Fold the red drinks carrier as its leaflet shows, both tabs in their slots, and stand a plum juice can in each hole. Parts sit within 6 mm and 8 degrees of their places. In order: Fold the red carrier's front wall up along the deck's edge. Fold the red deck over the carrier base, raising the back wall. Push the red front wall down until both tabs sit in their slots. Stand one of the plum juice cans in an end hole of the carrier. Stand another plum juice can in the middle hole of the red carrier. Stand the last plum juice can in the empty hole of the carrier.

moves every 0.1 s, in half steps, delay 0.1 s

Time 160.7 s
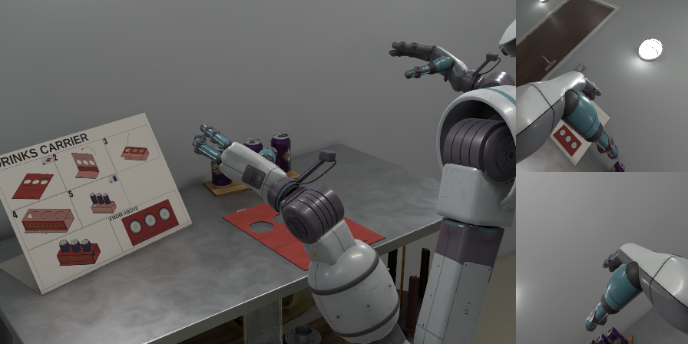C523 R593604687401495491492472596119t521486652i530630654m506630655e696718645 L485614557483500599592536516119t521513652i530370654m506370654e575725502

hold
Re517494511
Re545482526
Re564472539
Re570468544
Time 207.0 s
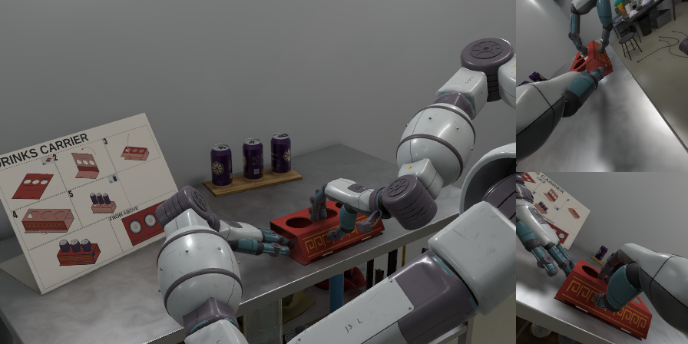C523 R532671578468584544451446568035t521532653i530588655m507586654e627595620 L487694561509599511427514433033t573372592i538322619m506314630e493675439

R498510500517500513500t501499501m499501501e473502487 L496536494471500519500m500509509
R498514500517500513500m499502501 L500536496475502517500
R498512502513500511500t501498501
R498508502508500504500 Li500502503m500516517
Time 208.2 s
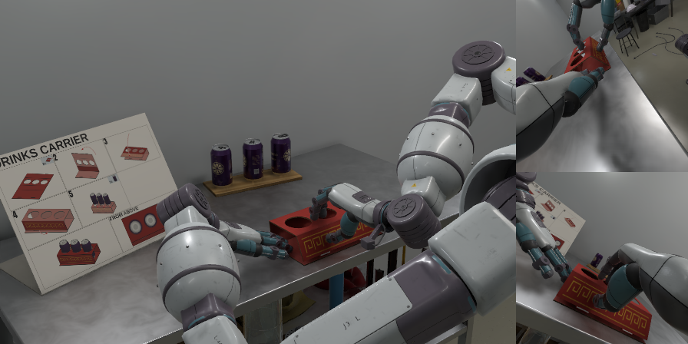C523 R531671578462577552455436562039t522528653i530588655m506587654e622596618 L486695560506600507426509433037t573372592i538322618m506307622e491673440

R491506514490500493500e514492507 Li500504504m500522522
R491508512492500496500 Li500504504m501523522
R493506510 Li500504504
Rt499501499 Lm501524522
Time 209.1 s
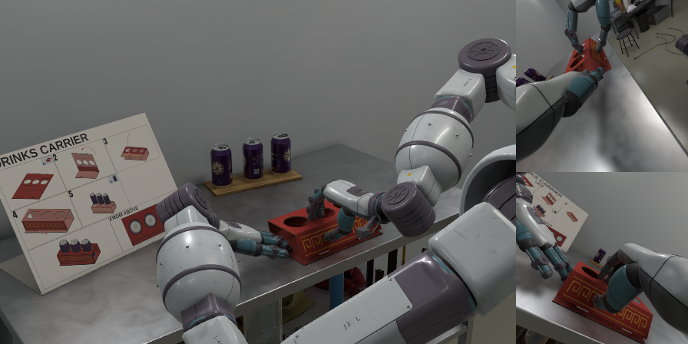C523 R530672580465581547452442566038t522528653i530588655m506587654e626595619 L486694560507600507427510433036t573372592i538323620m506308623e491673440

R491506512
R491510512498500498500 Li500502502m501527524
R491512512
R491510510 Li500502503
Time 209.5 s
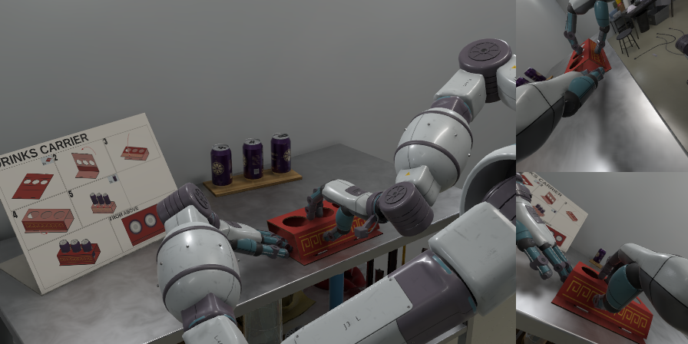C523 R530672581466582546452442566038t522528653i530588655m506587654e626595620 L486694560507599508427510433035t573372592i538324620m506309624e491673440

R493510510t499501501 Li500501502m501527524
R494510508
R494510508 Li500501501m501528524
Rt499501500 Li500501501
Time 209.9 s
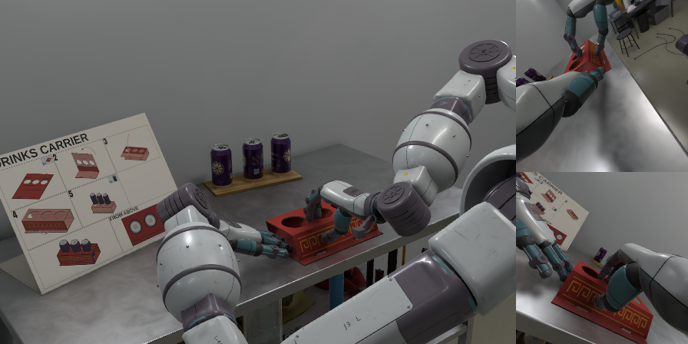C523 R529673582466582546452443566038t522529654i530588655m506587655e626596620 L486694560507599508427510433035t573372592i537323621m506309624e491673440

hold
Li500501500m501529525
hold
hold
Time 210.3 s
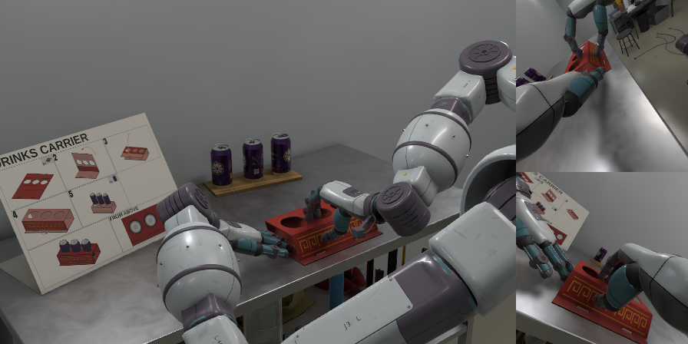C523 R529674582466582546452443567038t521529654i530588655m506587655e626596620 L486694560507599508427510433035t573372592i537323620m506309624e491673440

R498508506 Li500501501m501530525
R498510504 Li500500501
R502512498504500502500
R504512492510500507500t499499500e481506489 Li500501501m501530526
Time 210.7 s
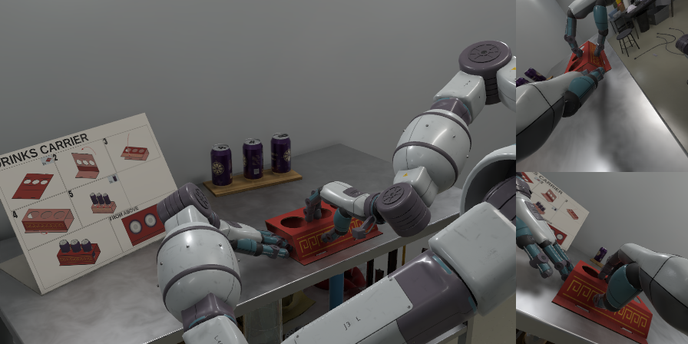C523 R529674582466582546452443567038t521530653i530588655m506588655e626597620 L486694560506599508426510433035t573372592i537323620m506310624e491673440

R507512488515500511500e471504484 Li500500501
R509512484517500513500m500497499 Lm501530526
R511514485519500515500t501499500
R509510486521500515500t501500500 Li501500500m501531526
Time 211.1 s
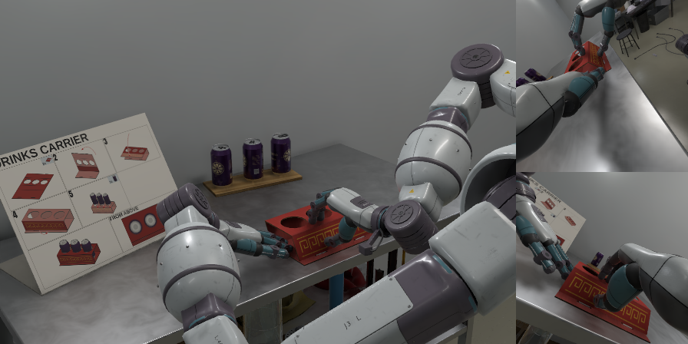C523 R531675579460574554457433560039t521529653i530588655m506588655e622598617 L486694560507599508426510433036t573372592i537323620m506309624e491673440

R507510490517500513500
R503510490512500509500e471508480 Li500501500m501531526
R501510490510500507500e441440447 Li500500499m501532526
R500508496508500504500e420394414 Li500500499
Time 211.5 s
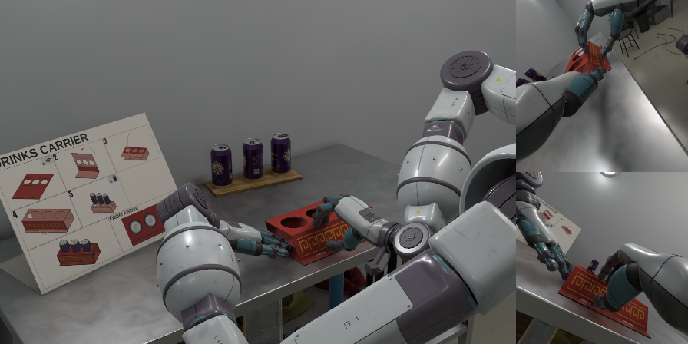C523 R532676577454564561463423552039t521529653i530588655m506588654e616601614 L486694560507599508426510433035t573372592i538324621m506310625e491673440

R500504500506502502500e443416435 Li500498497
R498502504
Li500498496
R498504506 Li500498496
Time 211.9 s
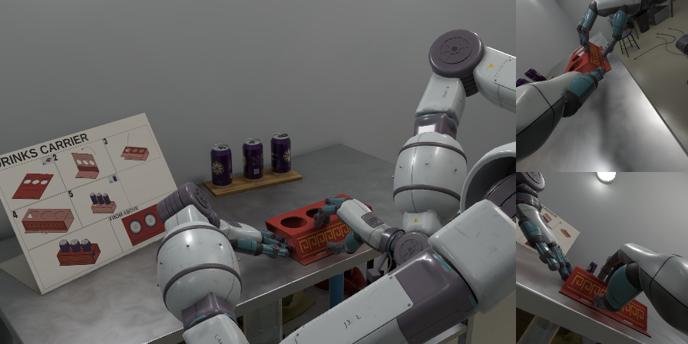C523 R533676577453561564465420549038t521529653i530588655m506587654e605587602 L487694560507599508426510433034t573372592i538324622m506310626e492672440

Li500498495
Rm500500501 Li500497493
R496504504 Li500495491
R494506504 Li500499499
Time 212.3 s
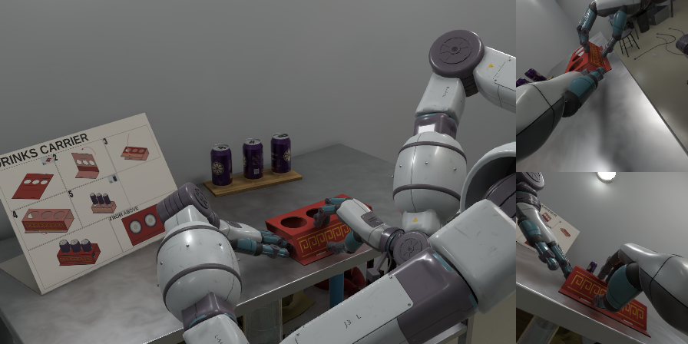C523 R533676577453561564465421550038t521529653i530588655m506587655e605587603 L486694560507599508426510433035t573372592i538322617m506310625e492672440

Li500503505m502532525
Rm500500499 Li500503505
Li500501503
hold
